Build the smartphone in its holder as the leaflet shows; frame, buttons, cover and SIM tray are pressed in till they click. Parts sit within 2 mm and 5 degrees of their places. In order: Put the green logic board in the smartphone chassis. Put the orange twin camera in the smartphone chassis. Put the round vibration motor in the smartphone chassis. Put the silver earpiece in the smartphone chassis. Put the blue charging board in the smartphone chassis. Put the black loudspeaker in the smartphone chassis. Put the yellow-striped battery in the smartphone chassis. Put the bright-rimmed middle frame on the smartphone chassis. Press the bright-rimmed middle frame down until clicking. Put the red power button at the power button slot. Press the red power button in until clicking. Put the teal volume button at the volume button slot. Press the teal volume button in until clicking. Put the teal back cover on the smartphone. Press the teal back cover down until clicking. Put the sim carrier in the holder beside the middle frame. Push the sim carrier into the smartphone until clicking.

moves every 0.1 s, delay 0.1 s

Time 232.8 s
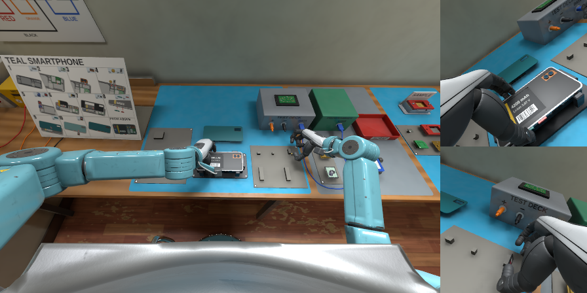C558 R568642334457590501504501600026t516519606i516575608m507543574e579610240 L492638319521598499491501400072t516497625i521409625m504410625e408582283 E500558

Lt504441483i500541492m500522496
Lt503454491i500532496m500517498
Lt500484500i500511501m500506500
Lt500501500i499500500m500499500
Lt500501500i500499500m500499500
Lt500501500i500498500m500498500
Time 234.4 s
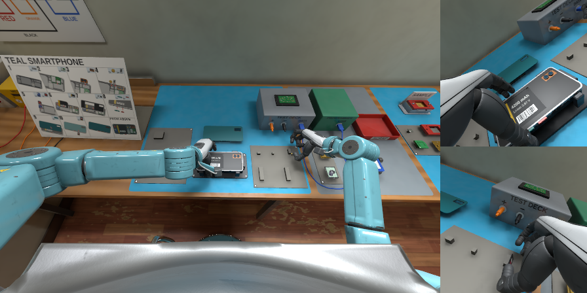C558 R568642334457590501504501600026t516519606i516575608m507543574e579610240 L493637320521598499491501400088t515505625i521402625m504401625e408581283 E500558

L516491537500497507500e530490523
L520496546501497508500e539489524
L521500548501497508500e543490521
L521503547501497508500e546491517
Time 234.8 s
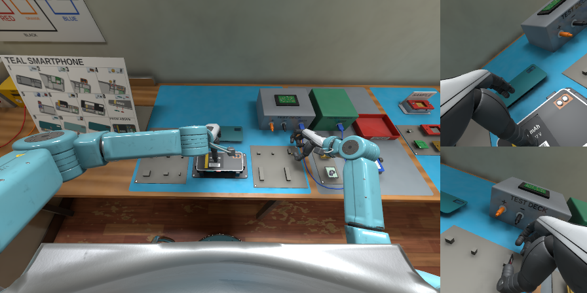C558 R568642334457590501504501600026t516519606i516575608m507543574e579610240 L498633333513599500494501400088t515505625i521402625m504401625e419577291 E500558

L519506545501497508500
L515509534501498506500
L509510521501498503500
L504507511501499502500
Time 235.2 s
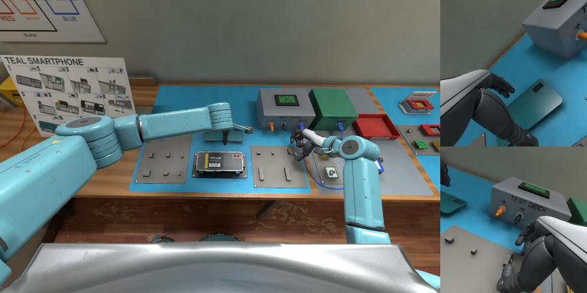C558 R568642334457590501504501600026t516519606i516575608m507543574e579610240 L505635351502600501498501400088t515505625i521402625m504401625e437574297 E500558

L502504505
L501502502
hold
hold
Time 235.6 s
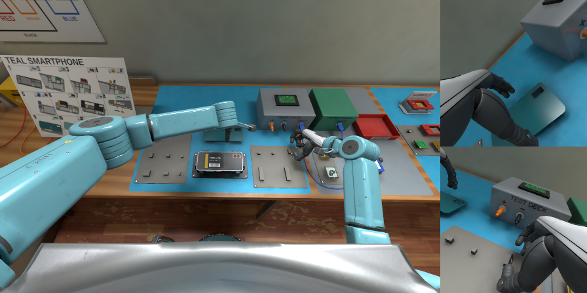C558 R568642334457590501504501600026t516519606i516575608m507543574e579610240 L507637355500600501499501400088t515505625i521402625m504401625e442574297 E500558

hold
L499508500
L499515499
L500515499
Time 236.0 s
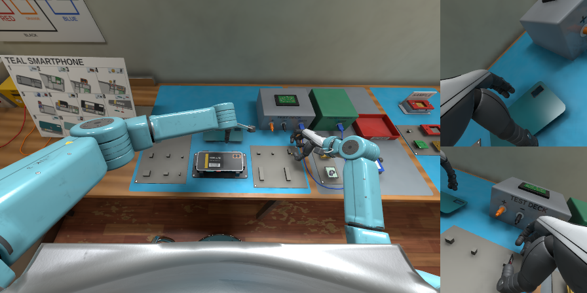C558 R568642334457590501504501600026t516519606i516575608m507543574e579610240 L506639355500600501499501400088t515505625i521402625m504401625e442575297 E500558

L500510500
L501505500
hold
hold
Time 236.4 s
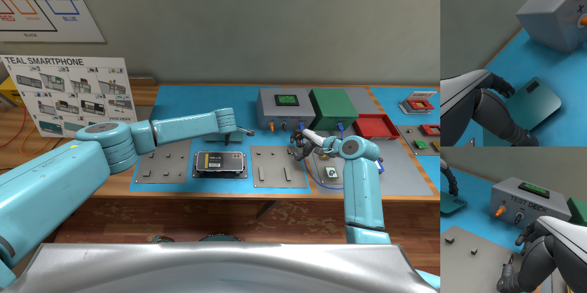C558 R568642334457590501504501600026t516519606i516575608m507543574e579610240 L507643355500600501499501400088t515505625i521402625m504401625e443577295 E500558

Lt500498500i500503500m500503500
Lt500496500i500505500m500505500
Lm500505500
Lt499496500i500505500m500505500
Lt499497500i500505500m500505500
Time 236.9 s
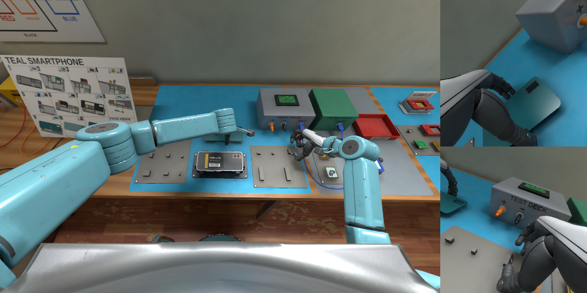C558 R568642334457590501504501600026t516519606i516575608m507543574e579610240 L507643355500600501499501400079t516501625i521407625m504406625e443577295 E500558

Lt500497500i500505500m500505500
Lt500497500i500505500m500505500
Lt500501500i501500500m501500500
Lt500496500i500502500m501500500
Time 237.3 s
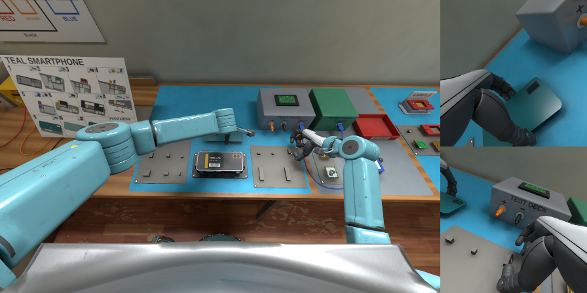C558 R568642334457590501504501600026t516519606i516575608m507543574e579610240 L507643355500600501499501400073t515500625i521411625m504411625e443577295 E500558

Lt500491501i500504500m500501500
Lt500489501i500506500m500504500
hold
Lt501490500i500507500m500505499
hold
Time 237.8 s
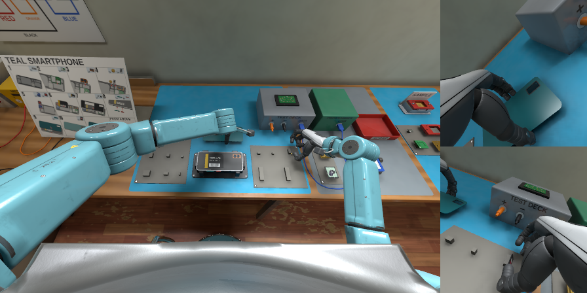C558 R568642334457590501504501600026t516519606i516575608m507543574e579610240 L507643355500600501499501400072t515498625i521412625m504411625e443577295 E500558

hold
L500496500m500504500
L499490499
L499483494
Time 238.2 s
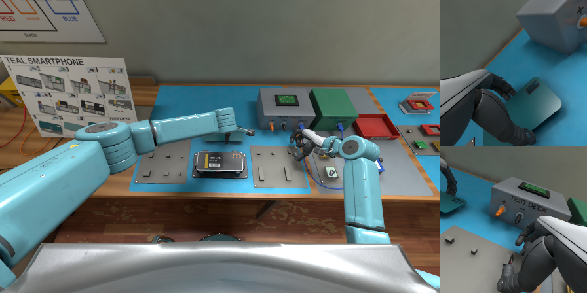C558 R568642334457590501504501600026t516519606i516575608m507543574e579610240 L507642354500600501499501400072t516498624i521412625m504411625e443577295 E500558

L499478486e486492505
L498479475e482494503
L497483466500499500500e482499499
L496488460e484504496
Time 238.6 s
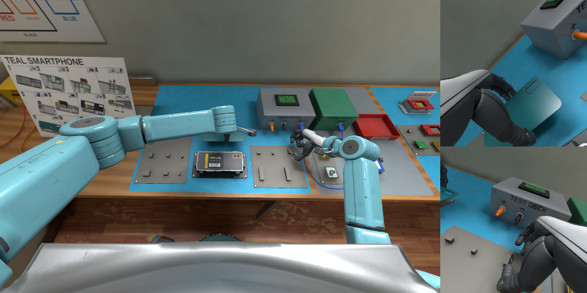C558 R568642334457590501504501600026t516519606i516575608m507543574e579610240 L506634347500600502499502400072t516498624i521412625m504411625e437575297 E500558

L496494458499499500500e486507495
L496499457e489509494
L496502459e492510493
L497507467e495510493
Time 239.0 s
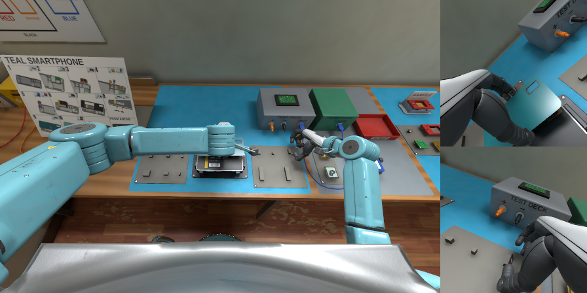C558 R568642334457590501504501600026t516519606i516575608m507543574e579610240 L504631329501600502500502400072t516498624i521412625m504411625e431577295 E500558

L498510477e498509494
L499508487e500505496
L499504494499499500500
L500501498
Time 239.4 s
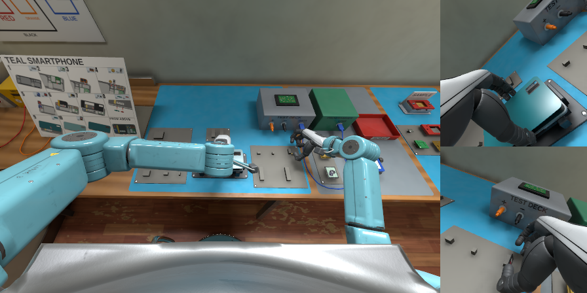C558 R568642334457590501504501600026t516519606i516575608m507543574e579611240 L503634320500600501501501400072t516498624i521412625m504411625e430581292 E500558

hold
hold
L501501500500501501500
L501502500500502503500
L501503500
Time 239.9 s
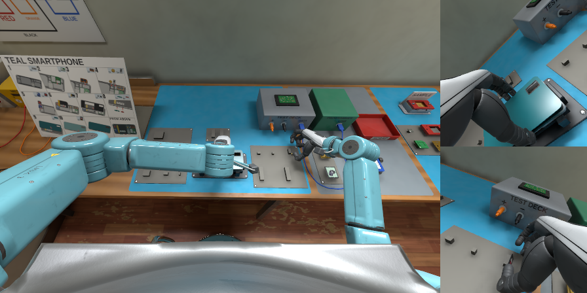C558 R568642334457590501504501600026t516519606i516575608m507543574e579610240 L503634320500600501501501400072t516498624i521412625m504411625e430581292 E500558

L500503500t499489501
L500504500500500501500
L500504500t499492500i499505500m500503500
Lt500497500i500502500m500501500
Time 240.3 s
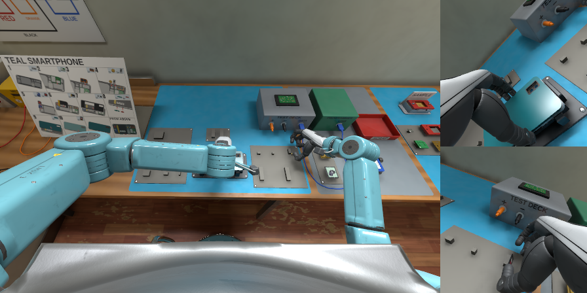C558 R568642334457590501504501600026t516519606i516575608m507543574e579610240 L504636320497600501500501400072t515498625i521412625m504411625e431581292 E500558

Lt501501500i500499500m500499500
Lt501501500i500498500
Lt501502500i500498500m500498500
Lt500502500i500498500m500497500
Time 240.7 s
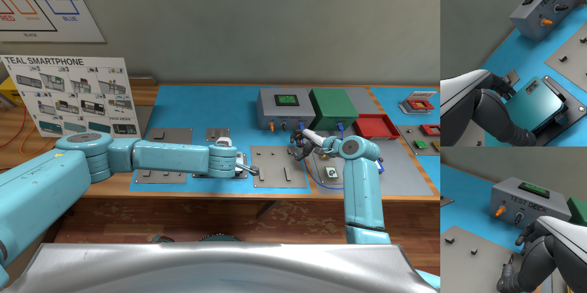C558 R568642334457590501504501600026t516519606i516575608m507543574e579610240 L504636320497600501500501400075t515500624i521411625m504410625e432581292 E500558

Lt500502500i500498500
Lt500501500i500496500m500497500
Lt500499500
hold
hold
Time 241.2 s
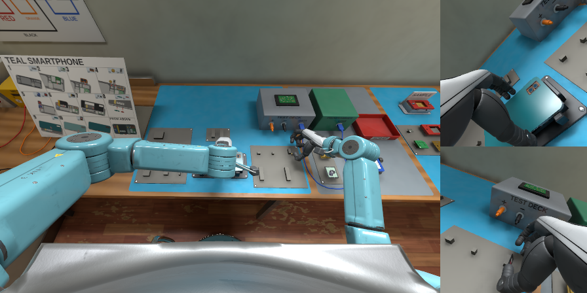C558 R568642334457590501504501600026t516519606i516575608m507543574e579610240 L504636320497600501500501400080t515501624i521406625m504406625e431581292 E500558

L499496500
L497492499500500499500
L493492499500500498500
L490495499499500498500
L493498499
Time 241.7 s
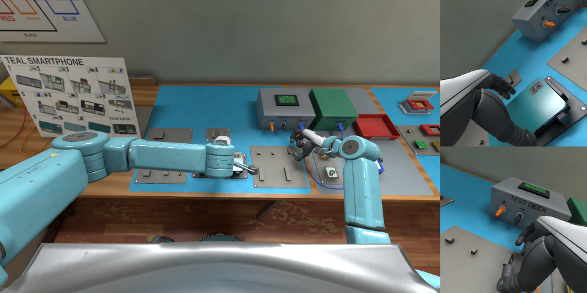C558 R568642334457590501504501600026t516519606i516575608m507543574e579610240 L502634320498600501500501400080t515501624i521406625m504406625e429581292 E500558

L498499499500500499500
hold
Lt500497500i500504500m500503500
Lt500491500i500509500m500508500
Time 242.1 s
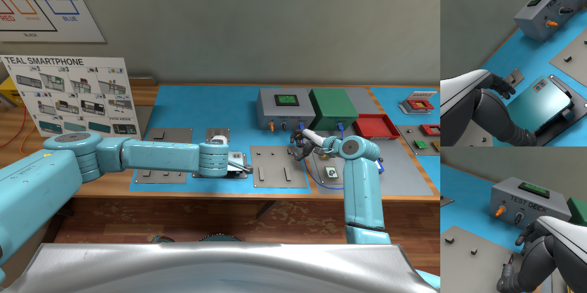C558 R568642334457590501504501600026t516519606i516575608m507543574e579610240 L500633319500600500500500400080t515501624i521406625m504406625e427580292 E500558

Lt500488500i500513500m500512500
Lt500499500i500501500m500501500
Lt500495500i500503500m500501500
Lt500499500i500503500m500503500
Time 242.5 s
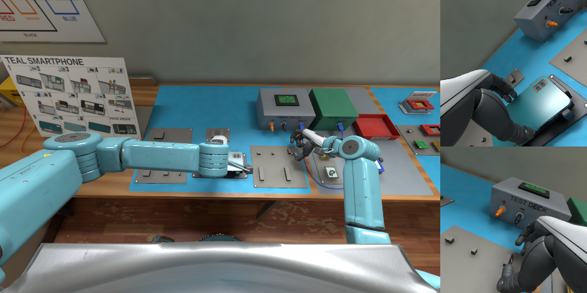C558 R568642334457590501504501600026t516519606i516575608m507543574e579610240 L501633319500600500500500400061t516492624i521416625m504415625e427580292 E500558

Lt500496500i500505500
Lt500496500i500503500m500505500
Lt500496500i500502500m500501500
Lt500499500i500501500m500502500
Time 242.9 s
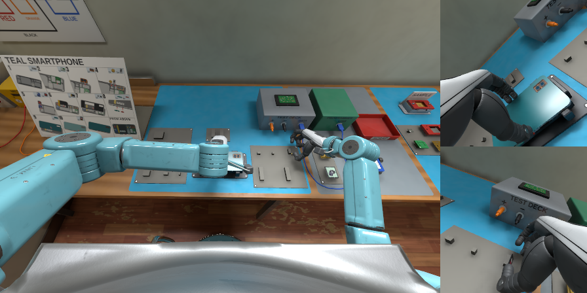C558 R568642334457590501504501600026t516519606i516575608m507543574e579610240 L501633319500600500500500400056t516489624i521419625m504418625e427580292 E500558

L500501500t500499500i500502500
L500504500t500494500i500504500m500503500
L500508500t499499500i500499500m500501500
L500509500i500498500m500499500
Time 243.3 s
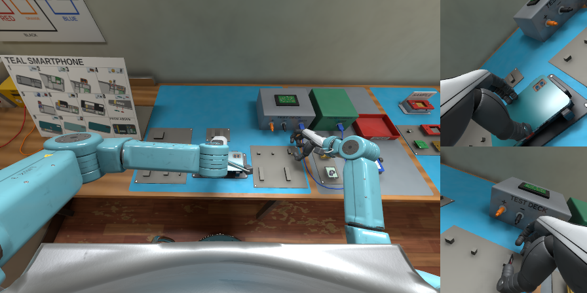C558 R568642334457590501504501600026t516519606i516575608m507543574e579610240 L501634319500600500500500400049t516485625i521422625m504421625e427581291 E500558

L499510500
L499513500
L499514499t501502500
L498515498i501498500
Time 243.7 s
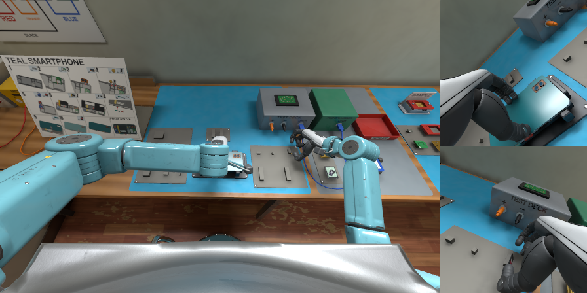C558 R568642334457590501504501600026t516519606i516575608m507543574e579610240 L501635320501600500500500400051t514487624i521421625m504421625e427581292 E500558

Lm500498501
Li501497501m500497501
Lt502501501
L498513498
R500504501 L498506498i501497500m500497501
R500509501 L497499499500501502500t502500501i500499500m500499501e499496503
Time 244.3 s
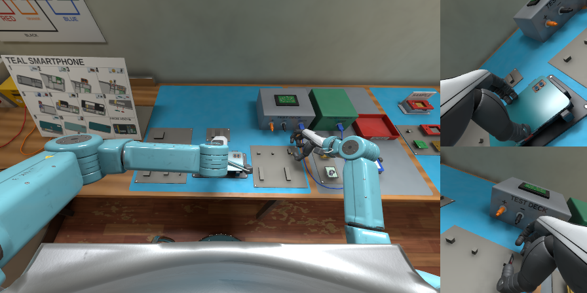C558 R568642334457590501504501600026t516519606i516575608m507543574e579610240 L501635320501600501500501400051t514486624i521421626m504421625e427582291 E500558

R500511501499500501500 L494490500501504502500e494490505
R500509500 L489483501503508503500i500501500
R500507500 L483484501505512504500t500499500i500501500m500501500
R499506500 L478489502507515505500i500501500
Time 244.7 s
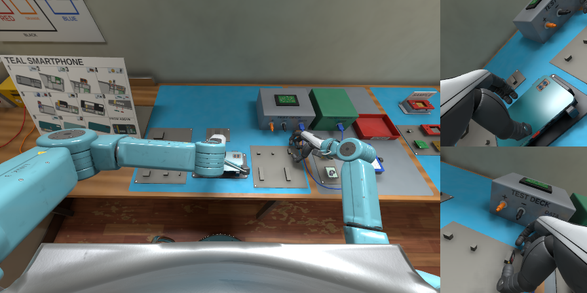C558 R568645334456590500504502600026t516519606i516575608m507543574e579610240 L498631320498600502493502400052t516486625i521420625m504419626e424578292 E500558

R499505500 L476492502508516505500
R500504500 L476494502508516505500t499500500
R501503500 L476496502508516505500e469483495
L476497502508516504500
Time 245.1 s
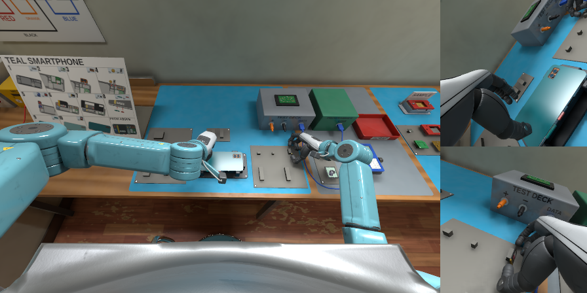C558 R568648334456590500503502600026t516519606i516575608m507543574e579611240 L488627321493599514471512405051t516486625i521420625m504420626e411573291 E500558

L475498502508516503500
L475499502508517503500
L475500502508517502500
L476500502509516502500
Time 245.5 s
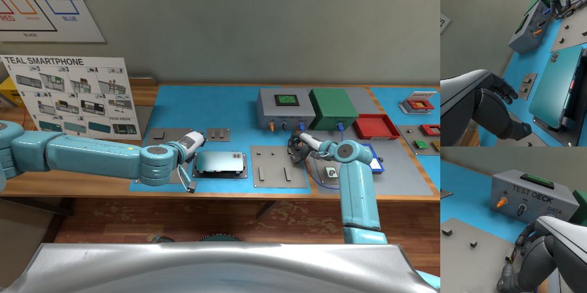C558 R568648334456590500504501600026t516519606i516575608m507543574e579611240 L478626322493596528448521417051t515486625i521420625m504420626e397566286 E500558

L475501502509516501500
L475502502509516500500
L475504502509516500500e474488474
L476505502508515500500
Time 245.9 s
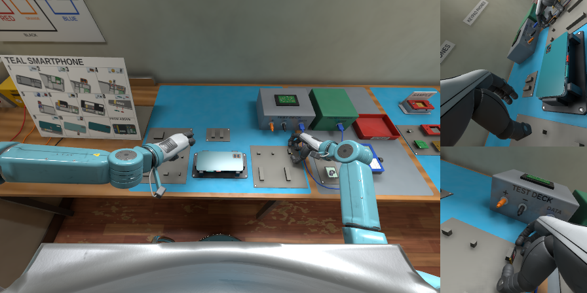C558 R568648334456590500504502600026t516519606i516575608m507543574e579611240 L468626324500591542430530435051t515486625i521420625m504420626e384561275 E500558

L481505501506512499500
L487506500504508499500
L493505500502505500500
L497502501501502500500
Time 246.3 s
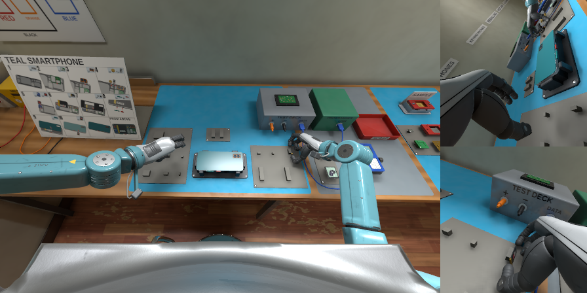C558 R568648334456590500504502600026t516519606i516575608m507543574e579611239 L460627324508587550420535451051t515486625i521420625m504420626e377559266 E500558

L499501501
hold
hold
hold
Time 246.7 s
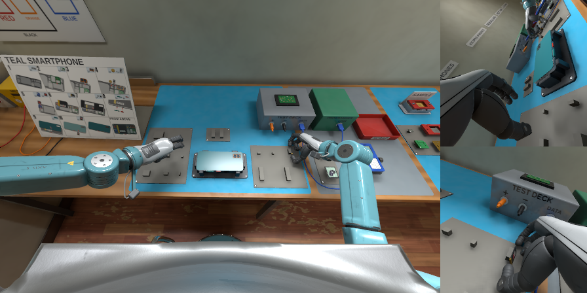C558 R568648334456590500504502600026t516519606i516575608m507543574e579611239 L459629324509586551419536454051t515486625i521420625m504420626e377559265 E500558

R499500499
Rt500503500i500497500
Rt501505500i501495500e503499498
Ri501495500
Ri501495500
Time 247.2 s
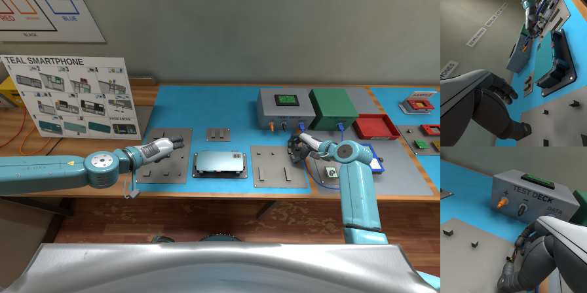C558 R568648334456590500504502600021t517522606i517572608m507543574e579611239 L459629324509586551419536454051t515486625i521420625m504420626e377559265 E500558

Ri500495500
Rt500501500i500495500
Rt500501500i500498500
Ri500499499
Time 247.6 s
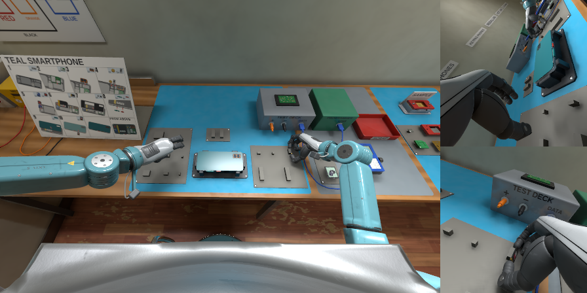C558 R568648334456590500504502600016t517524607i517566608m507543574e579610239 L459629324509586550419536454051t515486625i521420625m504420626e377559265 E500558

Rt500502499i500498499m500500497
hold
Rt500503499i500496499m500500497
Rm500500497
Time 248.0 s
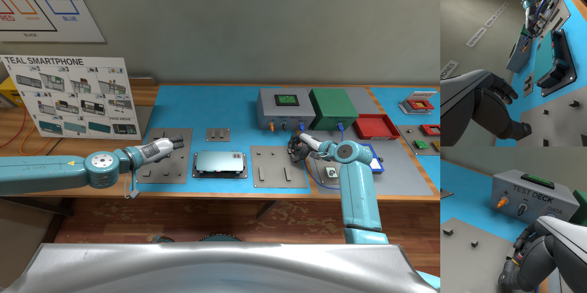C558 R568648334456590500504502600014t517525606i518565607m507543572e579610239 L459629324509586550419536454051t515486625i521420625m504420626e377559265 E500558

Rt500504501i500497501m500500503
Rt501504501i500501501
Rt501504501
Rt501504500
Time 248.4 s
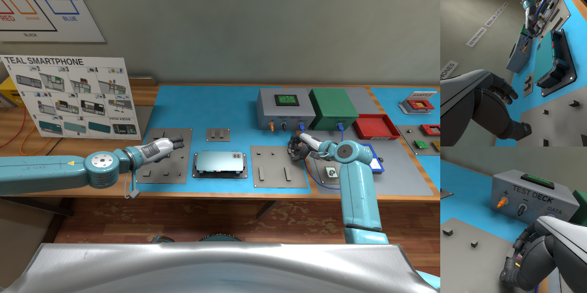C558 R568648334456590500504502600009t517530607i518564608m507543573e579610239 L459629324509586550419536454051t515486625i521420625m504420626e377559265 E500558

Rt500497500i500503500
Rt499492501i499505500
Rt499491501i499504500
Rt499496500
Rt500499499i500502500
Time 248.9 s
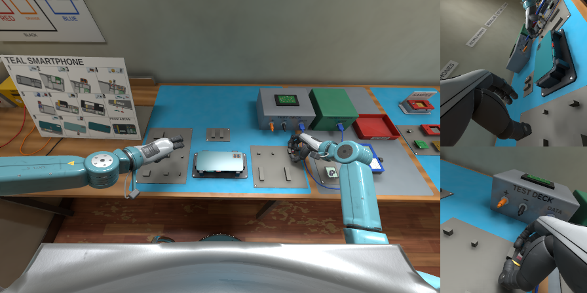C558 R568648334456590500504502600017t517524607i517569608m507543574e579610239 L459629324509586550419536454051t515486625i521420625m504420626e377559265 E500558

R501496500500501499500t500499499i500503500
R502494500500501497500
R502495500500501496500
R502498500500502494500
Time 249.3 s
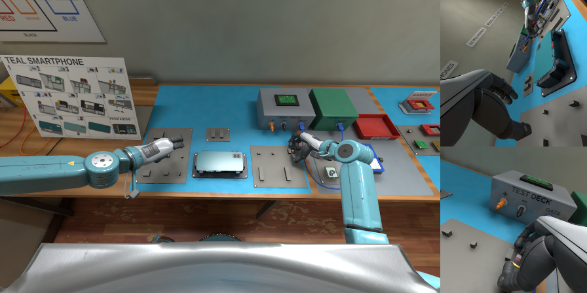C558 R568647334457590501504501600019t517523607i517571608m507543574e579610239 L459629324509586550419536454051t515486625i521420625m504420626e377559265 E500558

R501499500500502493500
R500499500500502493500
R501499501500501494500
R501500501499502494500
